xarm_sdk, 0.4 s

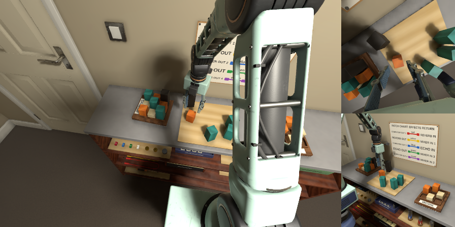R 491 121 960, -1 0 -100, -28 -96 0, 58. Base. Camera -8 147 1569, 58 10 -81, 16 -99 0
arm.set_servo_cartesian([490.6, 120.9, 960.5, 180.0, 0.4, -16.1])
arm.set_gripper_position(357)
base.move(0.0, 0.0, 0.0)

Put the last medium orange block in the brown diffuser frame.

arm.set_servo_cartesian([490.5, 120.7, 907.9, 180.0, 0.3, -16.1])
